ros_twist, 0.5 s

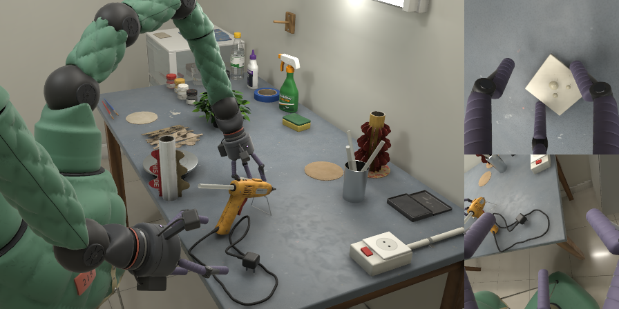R 436 -38 999, 45 75 -48, 86 -51 1, 102. L 306 609 768, 35 -1 -94, -49 -85 -18, 69. Camera 736 -713 1574, -31 83 -46, 94 35 0

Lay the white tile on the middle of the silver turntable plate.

right_twist: {linear: {x: -0.001, y: 0.001, z: 0.001}, angular: {x: 0.00, y: 0.00, z: 0.00}}
right_gripper: {position: 0.102}
left_twist: {linear: {x: 0.001, y: 0.000, z: 0.097}, angular: {x: 0.00, y: 0.00, z: 0.00}}
left_gripper: {position: 0.060}
